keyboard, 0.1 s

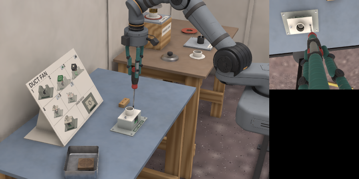R 15 730 1601, 0 100 1, -25 -1 97, 31. Base. Camera 1792, 1 45 89, 100 -2 0

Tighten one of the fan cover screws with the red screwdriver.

> a1 w1 q12 x31
